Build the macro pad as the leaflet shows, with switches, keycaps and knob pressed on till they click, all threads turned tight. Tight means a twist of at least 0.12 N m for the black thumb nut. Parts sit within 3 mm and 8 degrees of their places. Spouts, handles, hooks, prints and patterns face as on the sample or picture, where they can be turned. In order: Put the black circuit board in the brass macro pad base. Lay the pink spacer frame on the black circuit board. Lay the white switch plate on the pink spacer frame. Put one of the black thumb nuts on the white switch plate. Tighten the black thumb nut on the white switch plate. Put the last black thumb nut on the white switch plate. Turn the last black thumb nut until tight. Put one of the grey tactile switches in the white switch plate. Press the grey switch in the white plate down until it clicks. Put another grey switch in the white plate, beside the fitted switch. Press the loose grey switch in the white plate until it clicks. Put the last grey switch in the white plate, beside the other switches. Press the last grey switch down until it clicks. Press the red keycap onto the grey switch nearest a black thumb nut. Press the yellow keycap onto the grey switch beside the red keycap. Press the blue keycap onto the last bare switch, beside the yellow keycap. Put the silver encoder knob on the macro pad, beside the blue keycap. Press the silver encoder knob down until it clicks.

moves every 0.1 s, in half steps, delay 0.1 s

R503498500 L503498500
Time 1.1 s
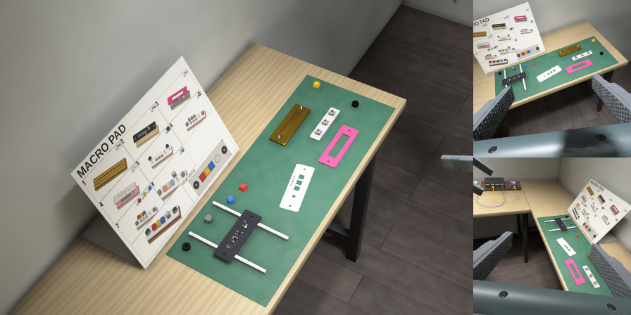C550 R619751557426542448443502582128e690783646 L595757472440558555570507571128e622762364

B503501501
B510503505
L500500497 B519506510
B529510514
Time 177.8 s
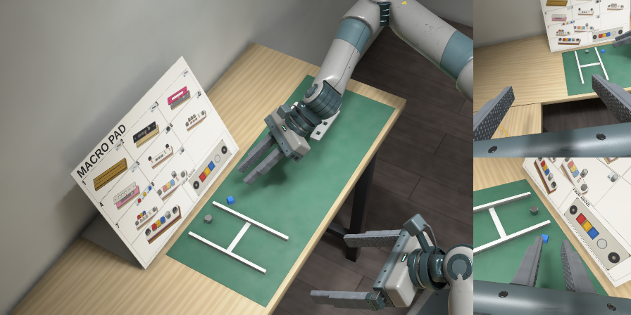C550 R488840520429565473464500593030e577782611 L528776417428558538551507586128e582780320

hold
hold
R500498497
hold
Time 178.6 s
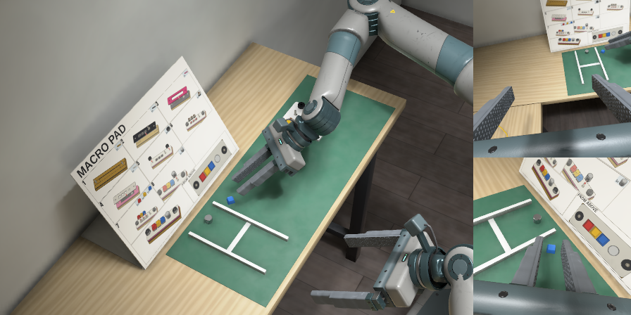C550 R485841515427564477470500595030e571784606 L529776417428558538551507586128e582780320

R469550493e475520477
R472546493
R479536494
hold
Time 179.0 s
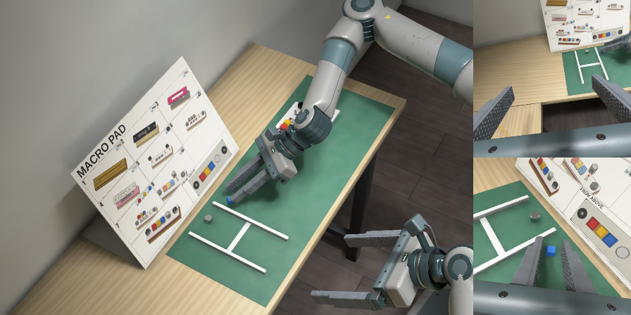C550 R480849514427564477471500596030e567787603 L529776417428558538551507586128e582780320

hold
hold
hold
R501498498500500500470
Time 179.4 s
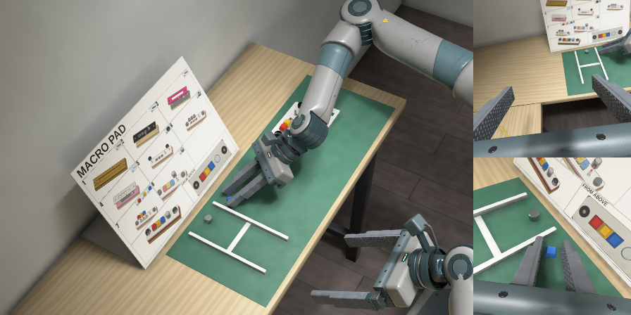C550 R479851514427564478471500596030e566788602 L529776417428558538551507586128e582780320

hold
hold
hold
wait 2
R502486501
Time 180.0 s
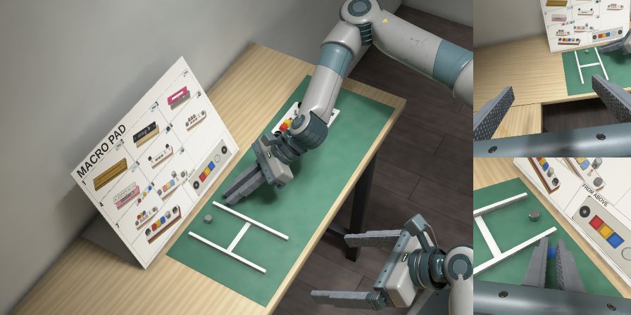C550 R479851514427564478471500596014e566788602 L529776417428558538551507586128e582780320

R502472501
R503444503
R507422508e511458509 Le500500500
R522420530500492500500e542456537
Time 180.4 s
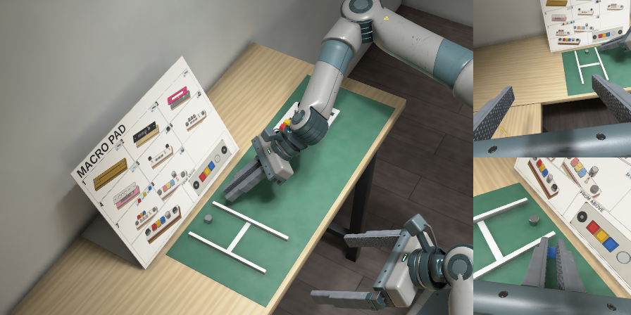C550 R479846514427564477471501596014e567786603 L529776417428558538551507586128e582780320

R539432557500482500500e578460563
R558458583500472500500e614478585
R567478601500466500500e637490591
R574494609500464500500e648504587
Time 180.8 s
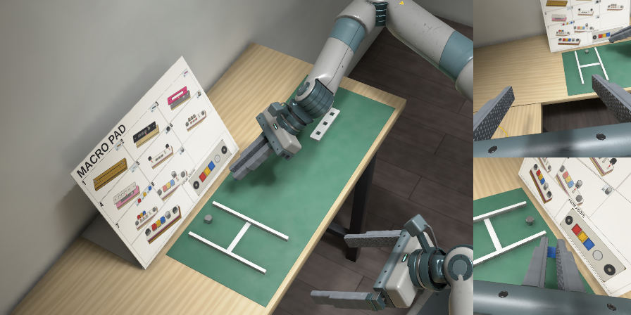C550 R485836523430565471462500592014e577780611 L529776417428558538551507586128e582780319

R575502610500462500500e647510573
R572502608497464500500e638516558
R571502604499466502500e628518545
R569502602500466500500
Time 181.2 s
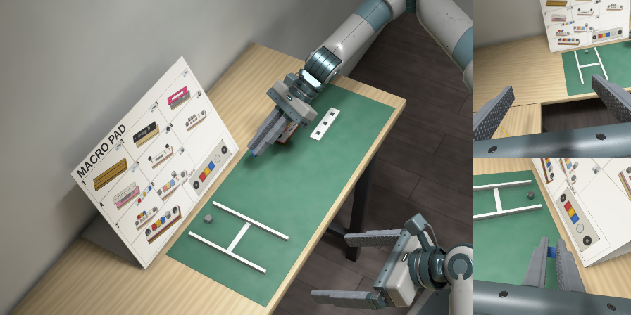C550 R497837541437565457444501583014e601781624 L529776418428558538551507586128e582780319

R570500601500466500500
R573502603500464500500
R576502606500462500500
R576504603499464502500
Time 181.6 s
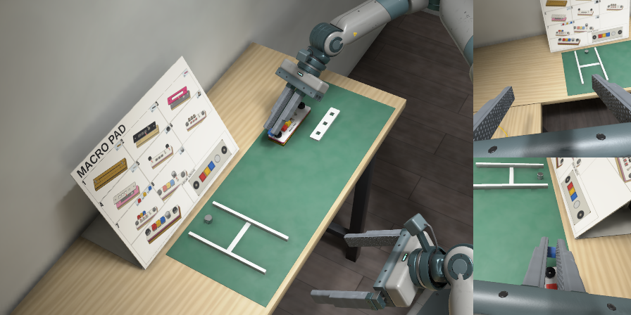C550 R508838558446565446430501571014e620785629 L529776418428558538551507586128e582780319

R571510594499466502500
R556518571499472502500
R536526545
R518526519
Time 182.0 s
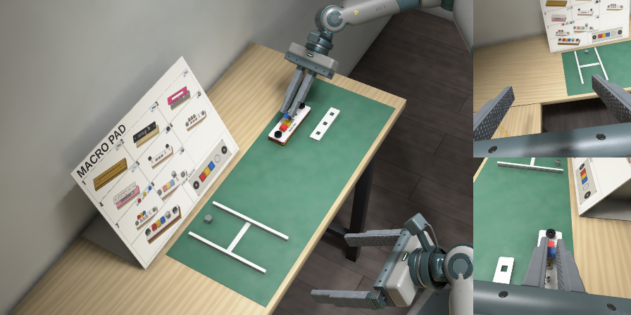C550 R518840573456564437418501558014e631787630 L529776418428558538551507586128e582780319

R508518506
hold
hold
hold
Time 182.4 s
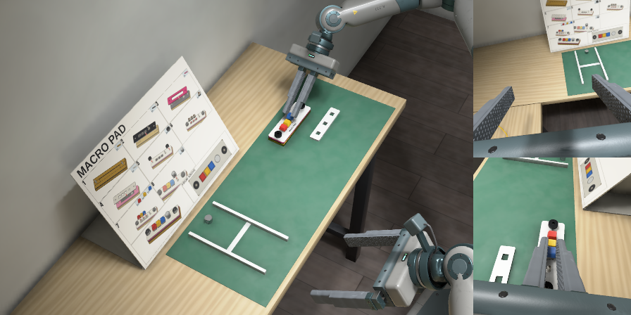C550 R520843575458564436417501556014e632787630 L529776418428558538551507586128e582780319

hold
R501500498
R501506498
R501510498
R501516498
R503522500
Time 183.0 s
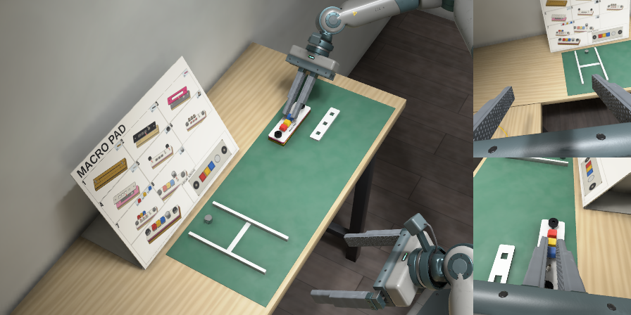C550 R520845575458564436417501556014e632787630 L529776418428558538551507586128e582780319

R504530501
R506538502
R507546503
R506546502
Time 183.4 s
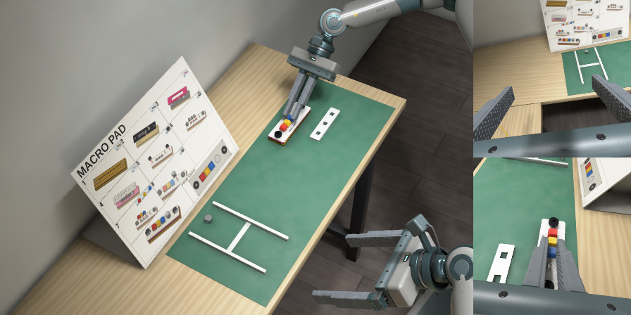C550 R520845575456562435417500556014e632787630 L529776417428558538551507586128e582780319

hold
R506546502506498492500
hold
hold
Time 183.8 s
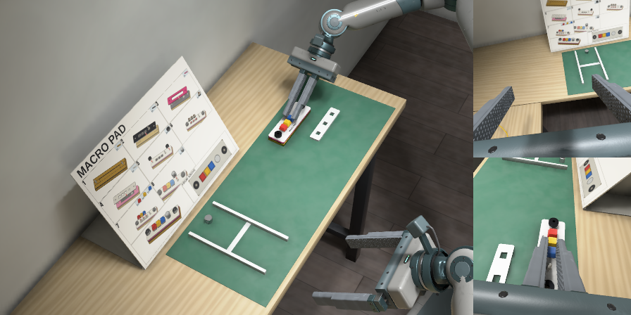C550 R520845575455561434417499556014e632788630 L529776417428558538551507586128e582781319

hold
R504534501
R504524501
R503512500
R501502498
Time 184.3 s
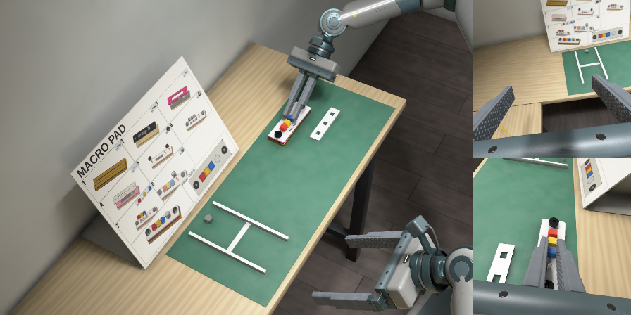C550 R520845575456562435417500555014e632788630 L529776417428558538551507586128e582781319

R501500498
R503500500504500498511
hold
hold
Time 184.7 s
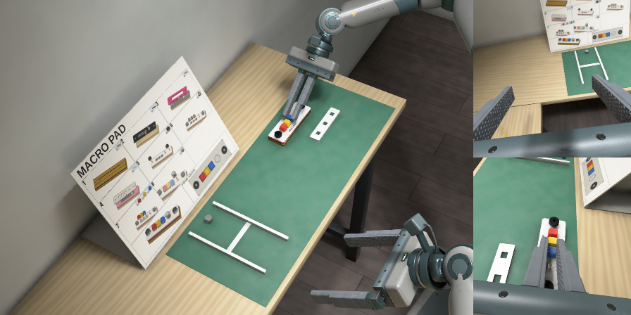C550 R520846575458564436417501555025e631787630 L529776418428558538551507586128e582780320

hold
R503496500
R505488504e504504498
R506476505500502500500e506506499
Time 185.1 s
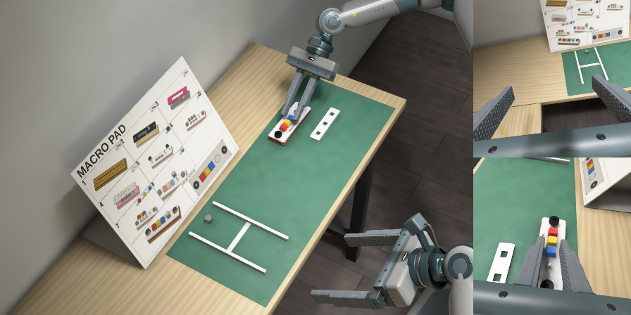C550 R520845575458564436417500555025e631787630 L529776418428558538551507586128e582780320

R499460494500508500500e510506500
R487452474500516500506
R465460441500526500500
R447474416500534500500
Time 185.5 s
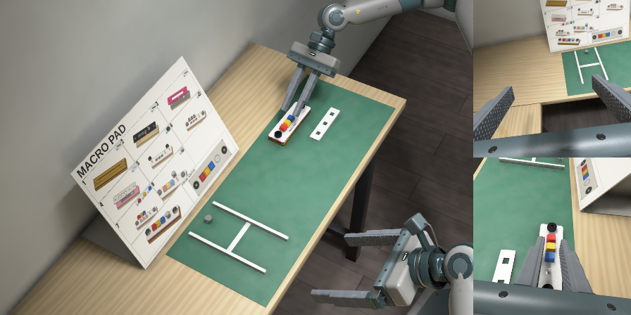C550 R519840574455564438420500560031e633788630 L529776418428558538551507586128e582780320

R437484400500538500500
R438490396499538502500
R441490398499536502500
R444490401497534503500
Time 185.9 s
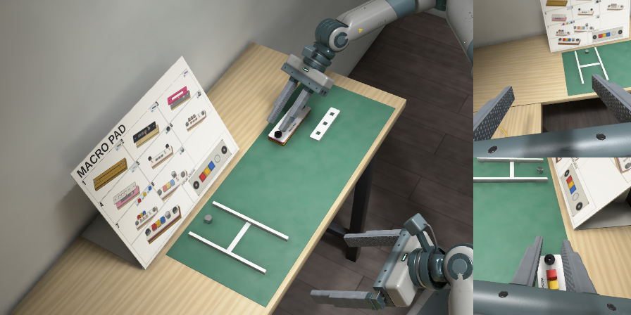C550 R509838559444565449433500575031e625786630 L529776418428558538551507586128e582780320

R443490402499534502500
R440490400499536502500
R435490396499540502500
R432490391497542503500
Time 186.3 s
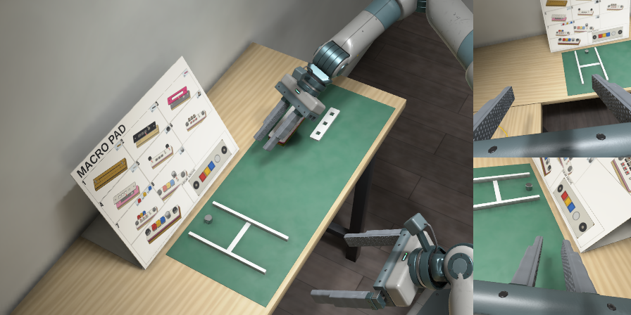C550 R499837543435565461449500586031e609783626 L529776418428558538551507586128e582780320

R431488388499544504500
R430490386499544504500e331498404
R430494386499544504500e329500384
R431504388497544503500e336504369
